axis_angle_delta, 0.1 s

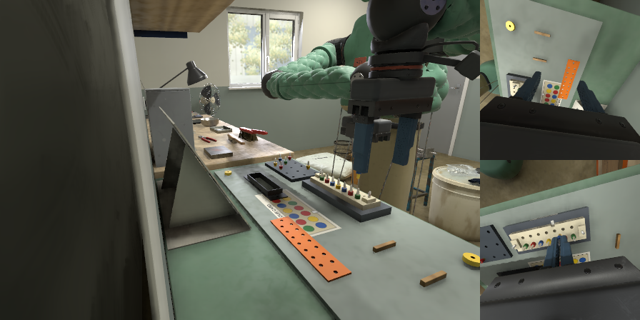R 714 355 980, -1 -1 -100, 20 98 -1, 5. L 921 514 1072, 0 0 -100, 98 -20 0, 72. Base. Camera 1299 707 1193, -50 -81 -30, -84 54 -3

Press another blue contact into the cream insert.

right position: 0.7 2.5 -1.4; rotation: 0.59 -0.81 -0.01 0.6; gripper: 0.0
left position: 0.0 0.0 0.0
base: 0.0 0.0 0.0
